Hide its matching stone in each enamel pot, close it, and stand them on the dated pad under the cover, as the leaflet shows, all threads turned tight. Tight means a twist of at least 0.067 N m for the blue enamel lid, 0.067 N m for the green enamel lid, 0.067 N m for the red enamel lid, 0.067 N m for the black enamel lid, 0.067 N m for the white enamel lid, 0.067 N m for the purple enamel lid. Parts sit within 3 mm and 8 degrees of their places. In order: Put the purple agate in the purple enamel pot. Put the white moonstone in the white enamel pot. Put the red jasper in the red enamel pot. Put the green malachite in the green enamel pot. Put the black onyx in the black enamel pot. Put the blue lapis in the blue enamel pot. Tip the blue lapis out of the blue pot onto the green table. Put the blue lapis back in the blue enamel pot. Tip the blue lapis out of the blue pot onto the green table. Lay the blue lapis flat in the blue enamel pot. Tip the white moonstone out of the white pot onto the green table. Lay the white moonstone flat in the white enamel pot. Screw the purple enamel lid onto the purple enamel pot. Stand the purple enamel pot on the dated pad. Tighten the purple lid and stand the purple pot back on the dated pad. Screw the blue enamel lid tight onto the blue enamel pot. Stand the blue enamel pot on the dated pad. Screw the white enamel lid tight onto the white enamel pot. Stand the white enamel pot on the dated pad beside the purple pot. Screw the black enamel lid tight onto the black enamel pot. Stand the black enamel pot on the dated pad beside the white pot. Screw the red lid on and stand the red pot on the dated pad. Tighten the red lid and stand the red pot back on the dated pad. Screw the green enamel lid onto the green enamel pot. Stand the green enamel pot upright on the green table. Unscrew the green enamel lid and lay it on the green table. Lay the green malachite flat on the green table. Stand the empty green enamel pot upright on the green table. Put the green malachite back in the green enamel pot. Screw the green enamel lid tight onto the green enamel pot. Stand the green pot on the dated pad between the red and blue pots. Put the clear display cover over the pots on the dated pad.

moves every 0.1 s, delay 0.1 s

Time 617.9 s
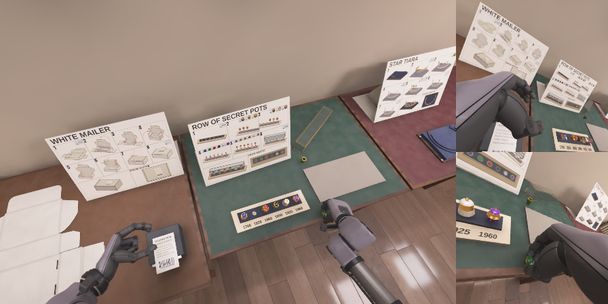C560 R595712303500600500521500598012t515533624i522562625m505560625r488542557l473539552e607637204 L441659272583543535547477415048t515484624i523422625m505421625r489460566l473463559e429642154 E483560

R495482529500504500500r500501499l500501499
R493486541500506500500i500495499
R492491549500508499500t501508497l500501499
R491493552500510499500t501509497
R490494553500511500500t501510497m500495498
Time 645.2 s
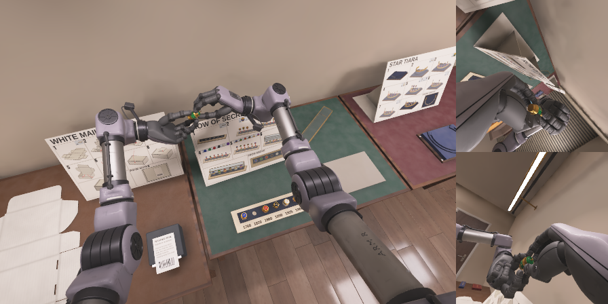C560 R475624359409533476463408515011t515533624i522561625m505559625r488543556l472540551e549616294 L468626357589461525464408485022t515471624i522435625m505433625r489460566l473463559e439616260 E483560

L500500501502499500500t503472489i499513496m500514495l500500497
R499500500499501499500 Lt503473488i499513495m500512495r500500497
R499499500499501499500 L500500500501499501500t503474489i499514495r500500497l500500498
R499499500496502499500i500492497 L500500500503499501500t503476490l500500498
R500500500492503499500t503515495 L500500500506497502500t503478491i499513496m500511496r500500497l500500498
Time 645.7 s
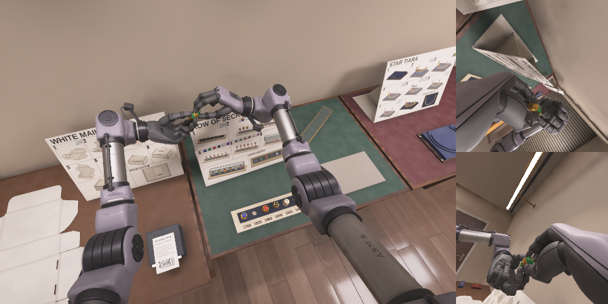C560 R475624359409534476462409518011t514533624i522561625m505559625r488543556l472540551e549618293 L467626357589461526465408482012t515465623i522437624m505438624r489460561l473463556e440617260 E483560

R500500499488505497500t503516495 L500500499509496502500t502480493i499511497m500509497l500500498
R500500499485508496500t503517495i500492497m500492497 L501500499511494503500t502483494i499510497m500508497r500499497l500499498
R500500499482510495500i499491497 L501500499514493503500t501487496i499508498m500506498l500499498
R500500499479511495500m500492496 L500500499516492504500t501492498i500505499m500503499r500499498l500499498
R499500498476511494500t503516495 L500500500518492505500r500499499
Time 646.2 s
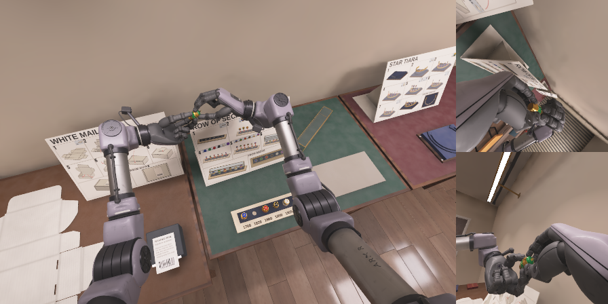C560 R475624359408535479460422548011t514534624i522561625m505559626r488543556l472540551e551631282 L468626357588461526473412460014t516466624i522437625m505439624r488459557l473462552e443626253 E483560

R499500499474513493500 L500499500520491505500r500499499l500499499
R499500499472514493500t503514496i500492498m500492497 L501499500521490505500t500492497m500502499r500498499
R499500499471515492500 L501500500522489506500t499495498i500504498m500501499l500499499
R499499499469515492500t503513496m500493497 L501500500523488506500t499496499i500503499
R499499500469516491500i500493498 L501500500524488506500t500493498i500504499m500502499l500499500
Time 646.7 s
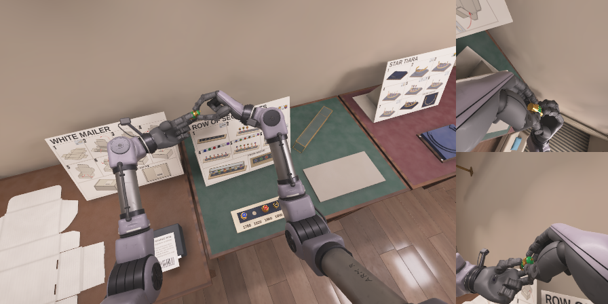C560 R475623359409537483467456584012t514534624i522561625m505560626r488543556l472540551e547638272 L468626357588461527490430430014t515467623i522437625m505439624r488457555l472461551e448632247 E483560

R499500500468516491500t503511497i500494498m500494498 L501500500524488506500t501487496i500506498m500505498r500501501
R499500500468516491500t502510497 L500501500524488506500t501483494i499509497m500507497
R499499500468515491500 L500500500523488506500
R499499500468515490500t502509497i500494498m500495497 L501501500523489506500
R499499500470514491500i500495498 L501501500522489506500r500499499
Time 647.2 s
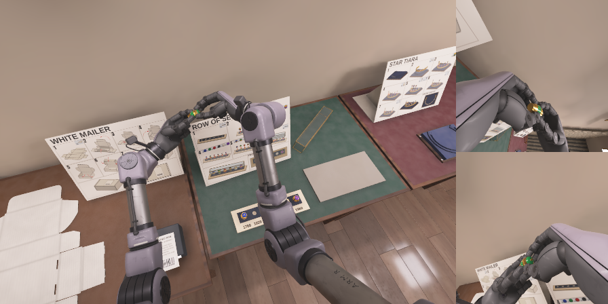C560 R475623359410542486490512599012t515533624i522561625m505559626r488543556l472540551e533637267 L468626357587459528513465407013t515466623i522438624m505439624r488458556l472460551e452638240 E483560

R498500500470514491500t502509498m500495498 L500501500522489506500t501486496i499508498m500506498
R498500500473512492500t502511497i500493498m500494498 L500501500520490506500t501484495i499509498m500507498
R499499501474511492500t502516495i500491497m500492497 L500500500519491505500
R499500500477510493500m500491496 L501501500517492505500t501486495i499508497
R499500500479509493500t502515495i500492497 L501501500515493504500t501489497i500507498m500506498
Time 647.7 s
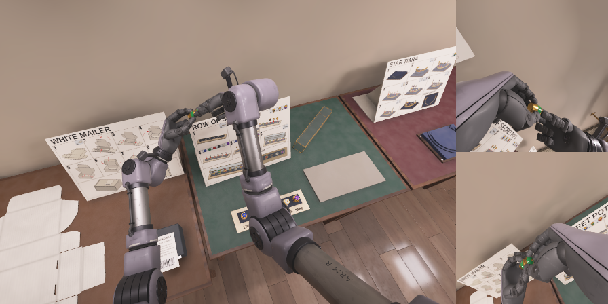C560 R475623359413547485516557581011t514533624i522561625m505559626r488543556l472540551e524628274 L468626357586457528532502405013t515466623i522437625m505438625r488457555l472460551e450638240 E483560

R499500500483508494500t503514496i500493498m500492497 L501500500513494504500t500493498i500505499m500504499
R499499501486506496500m500493497 L501500500511495503500t499495499i500504499m500502499
R499500500490504497500t505513496 L500500500507497502500t498497499m500501499
Ri500494498 Li500504499r500501501
Rt504512496 Lt499497499m500499500
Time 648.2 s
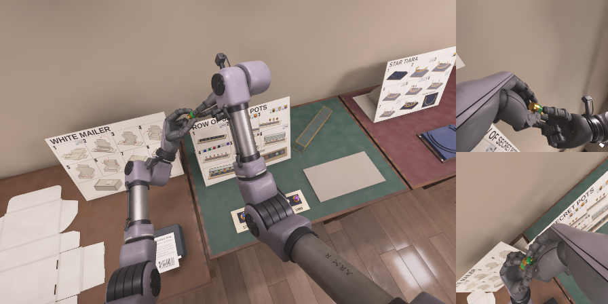C560 R474623359415549483530573562011t514533624i522561625m505559626r488543556l472540551e521621279 L468627357585456528540520411014t515467624i522436625m505440624r488457555l472460551e446635244 E483560

Rm500494497 Lr500501502l500500501
Rt503511497 L501499500t501494498i500506498m500501500r500500501
Rt503513496 Lt502487496i499509497m500505498l500501501
Rt503515495i500493498m500493497 Lt502481494i499512496m500508497
R500501500498501500500 L501500500502499501500t502481493i499512496r500500499l500500499
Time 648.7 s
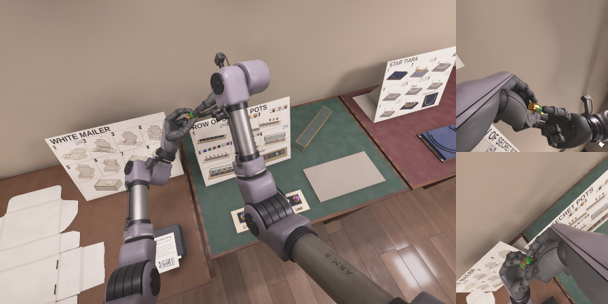C560 R474623359415549483530573561011t515533624i522561625m505559625r488543556l472540551e520620280 L468626357586456528540521410013t515466623i522436625m505439624r488458557l472460552e446635244 E483560

R500501500496502499500 L501500500504498501500i499514496m500508497
R500500500494503498500i500492498 L500499500507497502500t503479492i499515495m500509496
R499500501492504498500 L500499500508496502500t504476490i499517494m500511495r500499499
R499500501492504498500 L500499500508496502500t504474489i499518493
R500501500494503498500 L500499500506497502500t503475489
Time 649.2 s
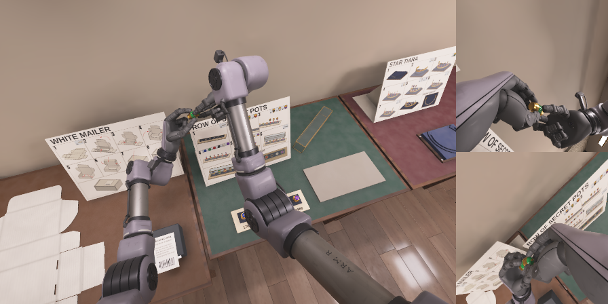C560 R474623359415549482534578552011t513533624i522560625m505559626r488543556l472540551e520617282 L468627357585456528544531416012t515465623i522436625m505440624r488457556l472460551e444631248 E483560

Rt505514496i500494498 L500499500504499501500t503476490i499518494
R500501500498501499500 Li499517494m500510496
Rt506513497m500495498 Lt502477491i499516494m500509496
Lt502479491
Rt505513496i500495498m500497498 Lt502480492m500508496
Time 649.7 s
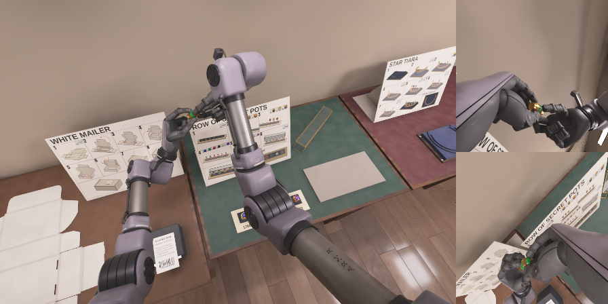C560 R474623359415550482536579549011t514532624i522560625m505557625r488543556l472540551e520616283 L468626357585456528544534417012t515465623i522436625m505440624r488457555l472460551e444629249 E483560

Rt505510497i500496498m500498499 Li499515495
Rt505509498i500496499 Lt503480493m500508497
Rt505511497i500495499
Rt505516495i500493498m500496498
Rt505515496 Lt501490497i499508498m500504498
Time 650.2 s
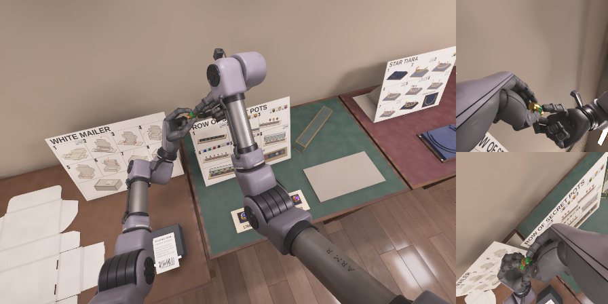C560 R474623359415550481536579549012t515532624i522561625m505557625r488543556l472540551e520616283 L468626357585456528544534417012t515466624i522436625m505440624r488457555l472460551e443629249 E483560

Rt505514496m500497499 Lt500500499i500500501m500500499
Li500499500m500499500
Rt504513496m500498499 Lt500501500
Rt502511497i500493498 Li500500499m500499500
Rm500499500 Lt500501500i500499500
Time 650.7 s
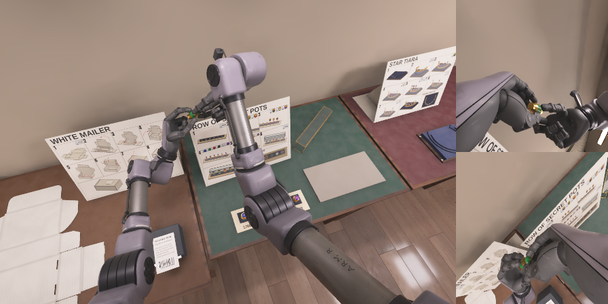C560 R474623359415550482536579549011t516533624i522562625m505557625r488543556l472540551e520616283 L468626357585456527544534417017t515468623i522434626m505438625r488457555l472460551e444629249 E483560

Ri500494498 Lt500503500i500497500m500498500
Rt501508498m499500500 Lm500498500
Lt500502500
Li500501500m500499499
Ri500494498 Li500502500m500500499
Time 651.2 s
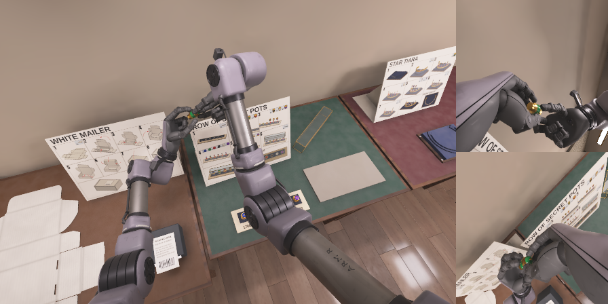C560 R474623359415550482536579549012t516533624i522562625m505558625r488543556l472540551e520616283 L468626357585456527544534417022t515470624i522431626m505435625r488457555l472460551e444630249 E483560

hold
Lm500501500
hold
hold
R500500500506497502500t501509497i500493498 L500500500495502499500t500503501i500498500m500498501r500502504l500501503
R500500499513493504500 L500500500490505498500t500504501m500497501r500503506l500501504
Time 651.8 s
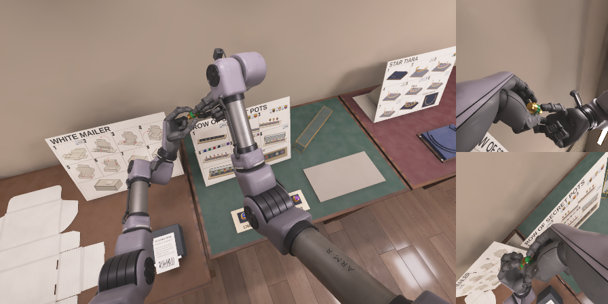C560 R474623359415550482536579549012t516533624i522562625m505558625r488543556l472540551e520616283 L468626357586456527544534417022t515470623i522433626m505434624r488457556l472460551e444630249 E483560

R501501498520490505500 L501501499485507496500r500503507l500501505
R500501499524489506500t501510497i500492498m500498499 L500500499482509495500t500502500r500501506l500501504
R500501500529487508500t501511497m500497499 L500499500478510494500r500500504l500501504
R501501499532485509500t501512496i499491497 L499499500475511493500
R502501499535483510500t502513496i499490497m500496499 L499499500472513492500r500500501
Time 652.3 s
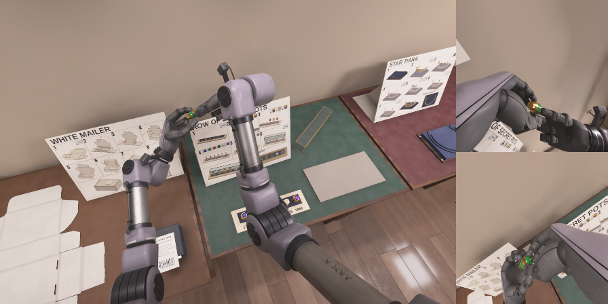C560 R474623359413548485515554582011t515534624i522562626m505558625r488543556l472540551e522626275 L468626356586458527532503405028t515474624i522431626m505432625r489460565l473462558e448637241 E483560

R501501500537482511500t502514495 L499499501470514491500r500500501
R500501500539481512500t502514496 L499499501469514491500
R501501500541480512500t502513496 L500499501468514492500
R501501500542479512500 L500499501467515492500
R501501501542479513500t502511496i500492497m500497498 L500499502467516491500
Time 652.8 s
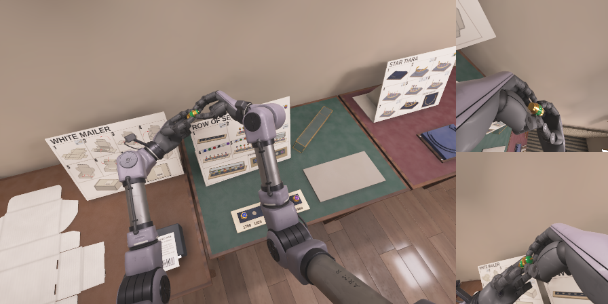C560 R474623358410541485478489597011t515534624i522562626m505558625r488543556l472540551e535638267 L468626356587460528504449414028t515474624i522431626m505432625r489460566l473462559e452637241 E483560

R501501502540480513500t502510497m500498499 L499499502469515491500
R501502502538482512500 L499499501470515492500
R501501502536482511500t502513496i499491497m500497499 L499500501471514493500
R501499502534483510500t502515495i499490497m500496498 L499500501474513493500
R502498502531485510500 L500500501477512493500
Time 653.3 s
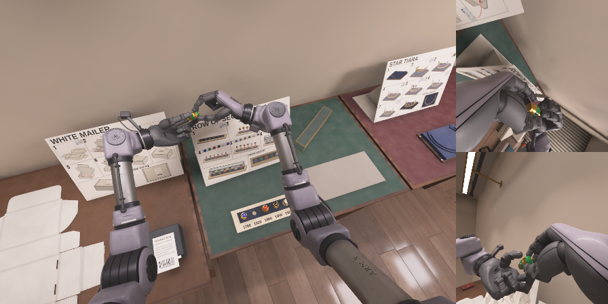C560 R474624359409536480460427555011t515534624i522562625m505557625r488543556l472540551e550634277 L468626357588461527476414454028t515474624i522431626m505432625r489460566l473462559e445628251 E483560

R501499501527486509500 L500499500479511494500
R501499501522488507500 L499499500483509496500
R500498501517491505500 L500499500487507497500
R500498500509495502500 L500500500493504499500
hold
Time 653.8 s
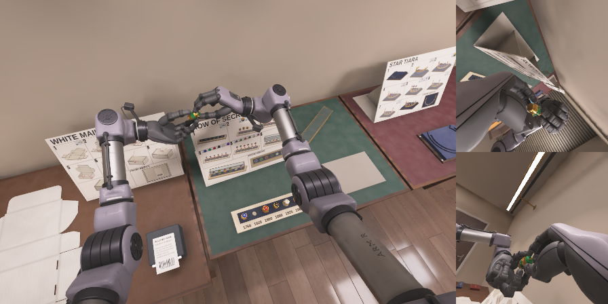C560 R474624359408533477464408514011t515534624i522562625m505557625r488543556l472540551e549617294 L468626357589461525463408487028t515474624i522431626m505432625r489460566l473462559e439616260 E483560

Rt502512496m500498499
R500500500500499500500t502510497i500492498m500499500
hold
hold
Rt502509498
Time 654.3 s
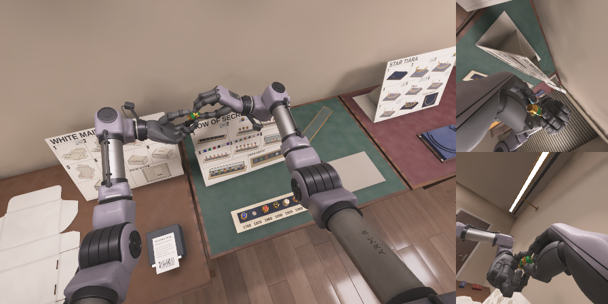C560 R474624359409533476463408512011t515534624i522562626m505558625r488543556l472540551e548614296 L468626357589462525463408488028t515474624i522431626m505432625r489460566l473462559e439615261 E483560

hold
Rt501508498i500493498
Rm500499500
Rt501507498i500494498 Lt500499500i500503500m500501500
R500500500500501501500 L501500501t500496500i499506500m500504500
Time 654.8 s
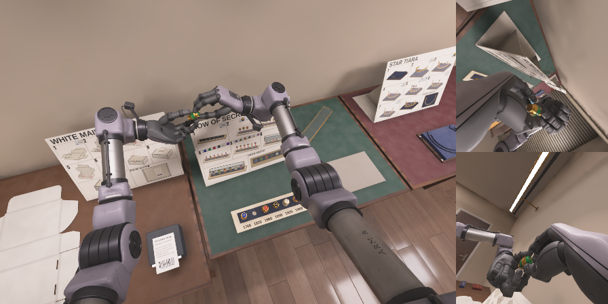C560 R474624359409533476463408512011t515533624i522562626m505558626r488543556l472540551e548614296 L468626357589462525463408488028t515474624i522431626m505432625r489460566l473462559e439615261 E483560

R500500500499502502500t501506498m500500499r500500501l500500501 L501501501501499500500
R500501500498502501500 L501501500502499500500t500496500i500504499m500504500
R500501500498502501500 L501501500502499500500t500499500m500501500
Rt502509497i500493498m500498499 L500500501502499500500t501494498i500503499m500502499r500500499l500500499
R500500500499501500500t502511497i499492498m500496499 Lm500502499r500500498l500500498
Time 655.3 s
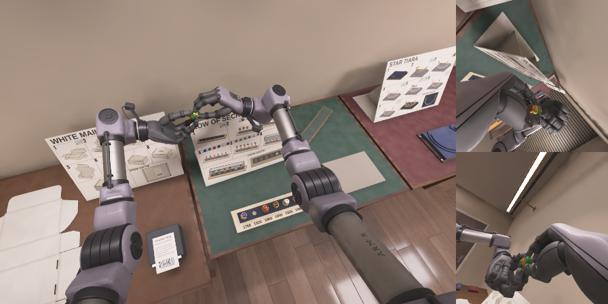C560 R474624359408531478465407515012t515533624i522562625m505558625r488543557l472540552e549616294 L468626357589461525464408485020t515471624i522438625m505435625r489460566l473462559e439615261 E483560

R500500500498501499500t502512497r500500499l500500499 L500500500501499500500t501494499i500504500m500503499r500500497
Rt502512496i499490497 L500500499501499500500t500494499i500504499m500504499l500500498
R500500500499501500500t502511497 L500500499502499501500t500493499i500505499r500499498
R500500500498501500500t502510497i499491497m500498499 L500499500502499501500t500491498i499506498m500504499r500499497l500499498
R500500500496502499500t501509497i500492497 L500499500503499501500t501490497i499507498l500500498
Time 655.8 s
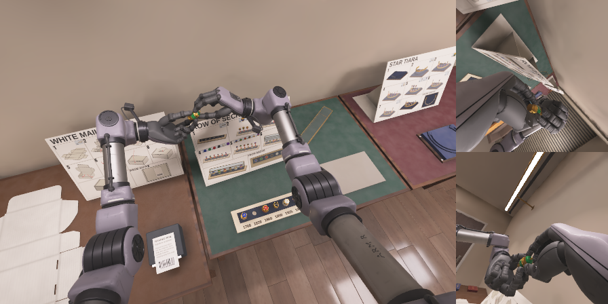C560 R475624359407531478465408518011t515534624i522562626m505557625r488543556l472540551e549618293 L468626357589461526465408482015t515469624i522439625m505438624r489459562l473462556e440617260 E483560

R500500500493503498500t501508498m500499500 L500499500505498501500t501489497i499508498m500504499r500500497l500500498
R500500499490505497500i500493498 L500500500507496502500t501489497r500499497l500499498
R500501499487506497500t502509498 L500500500509495502500t500491498l500499498
R500501499486507497500m500498499 L500500499510495502500t500493498i500506498m500503499r500499498l500499498
R500500500487507497500 L500499500510496502500m500502499r500499498l500499498
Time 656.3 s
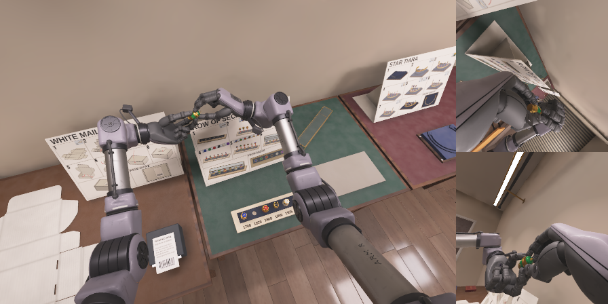C560 R475624359407532480463415538011t513534624i522562625m505558626r488543556l472540551e551628285 L468626357588461526470410468014t516468624i522439625m505439624r488458558l472461553e442623256 E483560

R500500500489506497500 L500499500508496502500t499494498i500505498
R500500500491505498500t504506498i500495498m500499499 L500500500506497502500t499495499i500505499m500501500
R500500499495503499500r500500501l500500501 L500500500504498501500t498495499m500501500
Rt503508498i500494498 Lt499494498m500503499
Rt503511497i500493498m500499499 Lt498495498i500502499m500502499
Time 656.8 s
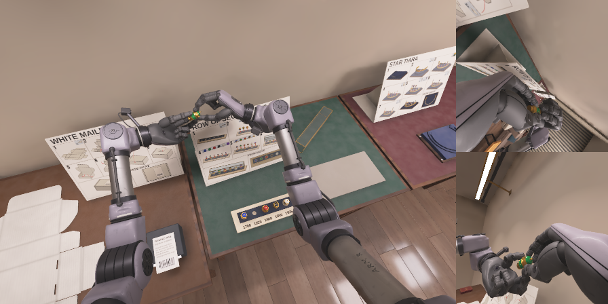C560 R475624359407533482463422551012t515533624i522562625m505558625r488543556l472540551e552632280 L468626357588461526474413459014t516468624i522441625m505438625r488457556l472460551e443625254 E483560

Rt503514496i499491498m500497499 Lt498498499i500501499m500501499r500501502l500501501
Rt504517495i499489497m500495499r500500499l500500499 Lt499496499i500502499m500502499r500501503l500501502
Rt504517494m500495498 Lt499490498i500505499m500505499l500501502
Rt504515495i499490497m500497499 Lt500482494i499508497m500508497r500500501l500500501
Rt503512496i499491497m500499499 Lt501476491i499511496m500511495r500500499l500499499
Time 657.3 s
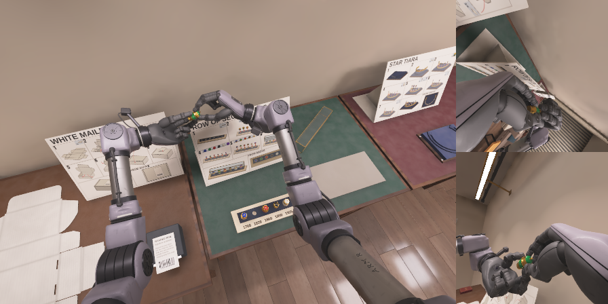C560 R475624359407533482463422551009t515534624i522562626m505556625r488543556l472540551e552633280 L468626357588461526473413459013t515468624i521442625m505438625r488458559l473461553e443625253 E483560

R499499501499500500500t503510497i499492497m500501500 Lt501476491m500512495r500499498
R499499501497501499500t503509497i500493497 L501501500503499501500t501475490i499511496m500513494r500499498l500499498
R499499500495503499500t503509498i500493498 L501501500506497502500t501476491
R500500499493504498500t504511497i499492498 L501501499507496502500t501478492i499510497m500512495r500500499
R500500499492504498500t504515495i499491497m500498499 L501501498508496502500t500479492i499508497m500511495
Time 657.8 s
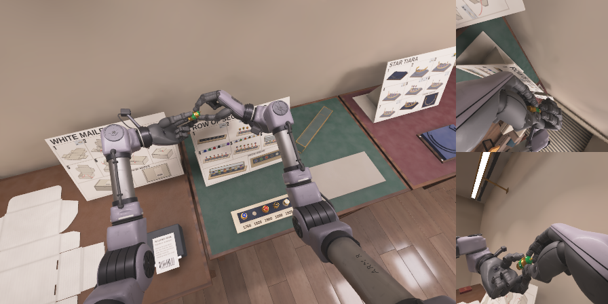C560 R475624359407533483463425555011t514533624i522562625m505557625r488543556l472540551e552633279 L468626357588461527476415454011t515467624i521443624m505438624r488457557l472460551e444626253 E483560

R499499500493503499500t504514496m500495498 L501500500507497502500t500481493i500507497m500510496
R499499500495503499500t504513496i499492497m500496498 L501501500505498501500t500484495i500506498m500508497
Rm500498499 Lt500485495i500505498
Rt505512497m500501500 Lt500486496
Li500505499m500508497
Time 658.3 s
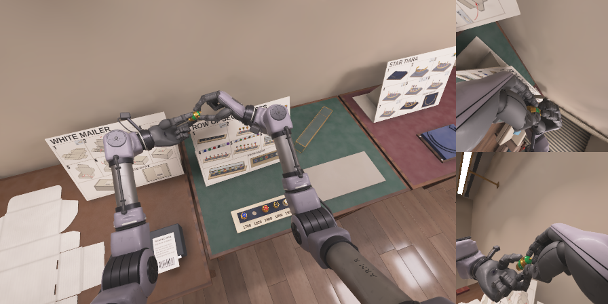C560 R475624359407534484464431563009t513533624i522561625m505553623r488543556l472540551e551636276 L468626357588460527480419446012t515467624i521443624m505438625r488457556l472460551e445629250 E483560

Lt500487496i500504499m500507497
hold
Lt500487496
Rt506511497i499493498m500499500 Lt499488496m500506497
hold
Lt500491497i500502499m500505498
Lt500497500i500501500m500502500
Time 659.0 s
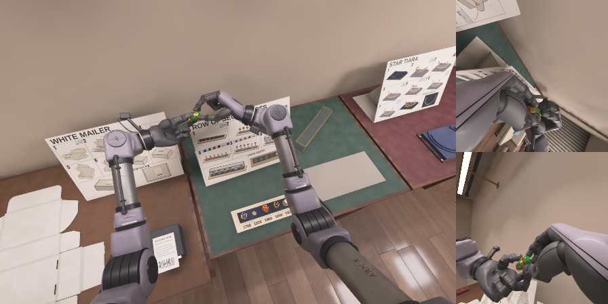C560 R475624359407534484464431563010t514533624i522561625m505554624r488543556l472540551e551636276 L468626357588460527480419446012t515468624i521443625m505439625r488457556l472460551e445629250 E483560

Rt504510497i499494498 Lt500499500i500499500m500499500
Lt499500500
Rt504509497 L501500500t499500500i500499500m500498500
Li500498500
Rt504510497 Lt500502499i500496500m500497500
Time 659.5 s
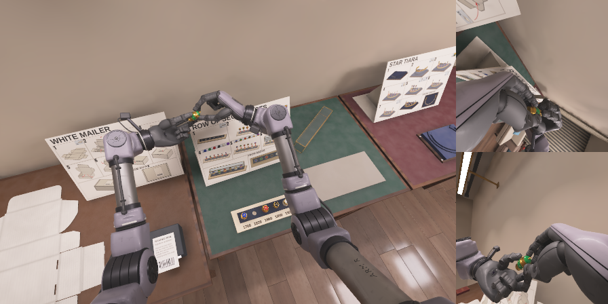C560 R475624359407534484464431563009t515533624i522562625m505554623r488543556l472540551e551636276 L468626357588460527480419446017t515471625i521442625m505437625r488457556l472460551e445629250 E483560

Rt503512497i499492498 Lt500503499i500496500m500497500
Rt502509498i499493498 Li500497500m500498500
Rt501505499i499494499m500502501
Rt500504499r500500501l500500501
Rt500503499i500495499r500499502l500500502 Lt500499500i500498500r500501502l500501502
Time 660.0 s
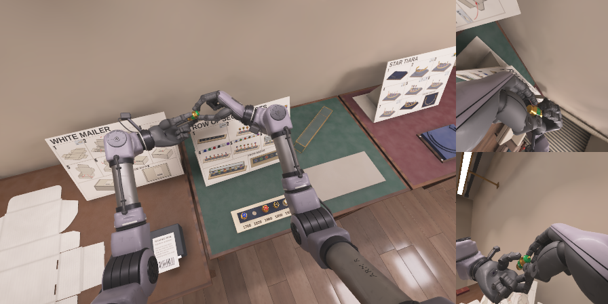C560 R475624359407534484464431563010t516534624i522563626m505555624r488543556l472540551e551636276 L468626357588460527480419446024t515474624i522437625m505434625r488457556l472460551e446629250 E483560

Rm500501500r500499503l500499502 Li500497500r500501505l501502505
Rm500501500l500499502 Li500497500m500499500r500501505l501502506
Rr500500502 Lr500501505l500501505
R500500500501499500500l500500501 L500500500499500500500t500501500i500497500m500498500r500501505
R500500500507496502500l500500501 L500500500494503498500r500501504l500500502
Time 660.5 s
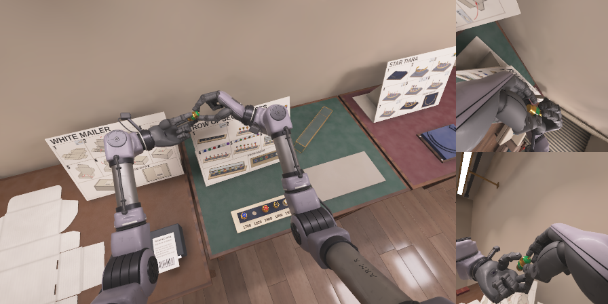C560 R475624359407534484464431563011t516533624i522562626m505556624r488542559l473539554e551636276 L468626357588460527480419446025t515474624i522434625m505433625r489459563l473462558e446629250 E483560

R500500501515492504500 L500500501487506497500
R499500502523488506500 L499499502481509495500
R499499503528486508500 L499499501477511494500
R500499502526488508500t501506499i500495498m500499500l500500499 L499500501479511494500
R501499501521490506500t501507498i500494498r500500499 L500499501483509496500
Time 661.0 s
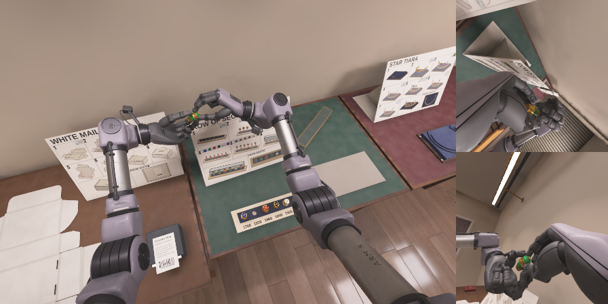C560 R474624359407531479464412529011t516533624i522562626m505556624r488542560l473539554e551627286 L468626357588461526467409475028t515474624i522432625m505431625r489460566l473462559e442622256 E483560

R501500500512494503500t501509498m500498499r500500498l500501498 L500500500490505498500
R500499500505497501500t501509497i500493498r500501497l500501498
Rt501507498i500494498 L500501499
Rt501503499i500496499m500502501
R500500500r500499501l500499501
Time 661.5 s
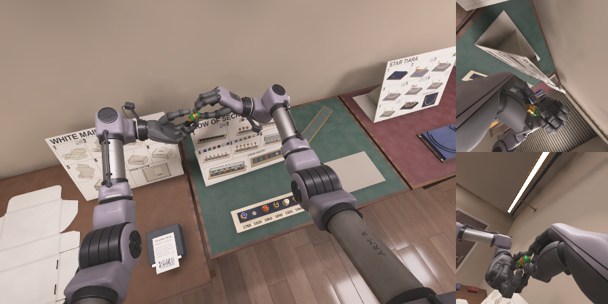C560 R474624359408531478466407513009t515534624i522562626m505554623r488543557l472540552e548615295 L468626357589461525463408488028t515474624i522432625m505432625r489460566l473462559e439615261 E483560

Rr500499502
Rt501504499
Rt501505499i500495499l500500501
Lt500503500i500497500m500497500
R501499500 L499500500t500507500i501494500m500494500
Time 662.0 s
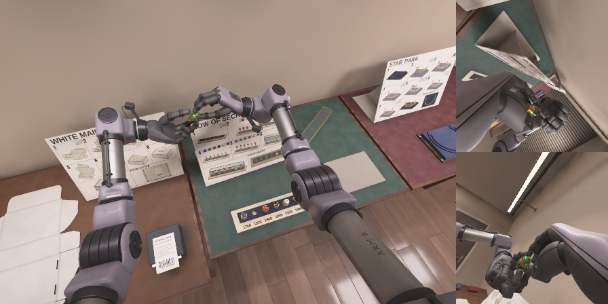C560 R474624359408531477466407513011t515533624i522562626m505556624r488542559l473539553e548615295 L468626357589461525463408488028t515474624i522432625m505432625r489460566l473462559e439615261 E483560

R502499501 L497501499t500509500i501491500m500491500
R504498501 L494503498t500508500m500493500
R505497502t501504499i500496499r500500501 L491504498
R508496502 L486507496
R509497502l500500501 L483509495
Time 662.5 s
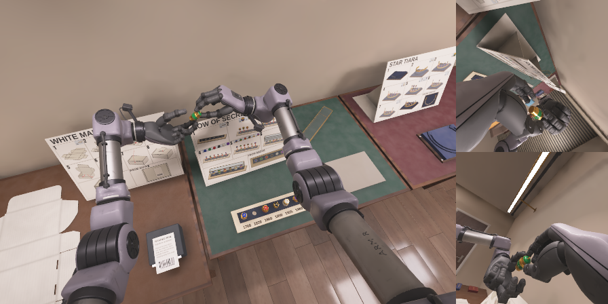C560 R476623360408531477466407513011t515533624i522562626m505556624r488542559l473539554e549615295 L465627356589461525463408488048t515485624i523422625m505422625r489460566l473462559e438615261 E483560

R508509497500500496500 L481516493502498502500
R505523491499500492500r500499501 L480523491505495505500
R504533486498501489500 L478530487508493508500
R504536484498502488500 L477533484509492509500
R506538483499502487500 L475534481509492510500
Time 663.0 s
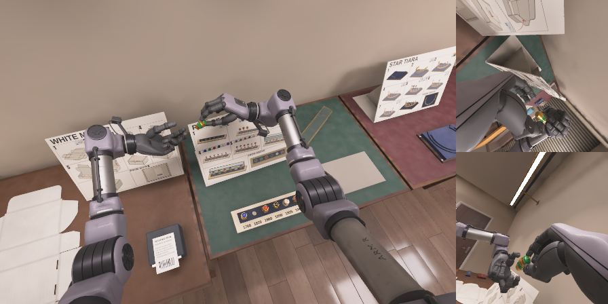C560 R480632356412541478455412515011t515533624i522562626m505556624r489541560l473539554e552621291 L455638352590466529472407478048t515485624i523422625m505422625r489460566l473462559e434621255 E483560

R508541480499502486500 L474536477510492511500
R511543477499503484500t499499501i500499500m500503501r500499506l500498505 L473535472511492513500
R513543475499504484500i500501500 L474534467511492515500
R515543474499504484500t499499501 L474533462512493517500
R518544472500504483500 L476531457512494519500
